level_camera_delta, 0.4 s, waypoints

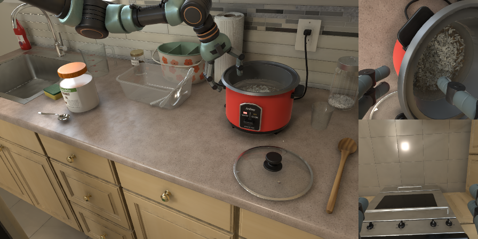R -195 291 -20, 0 100 0, 49 0 87, 126, tips 0 -75 146, 12 74 147, -12 74 147. L 118 395 784, 39 92 9, 88 -40 26, 62, tips 0 34 145, 12 -44 147, -12 -45 147. Camera 580, -5 56 82, 100 9 0

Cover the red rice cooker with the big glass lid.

R500500500500500500500 L499450481493486500503t500507500i500505499m500506500
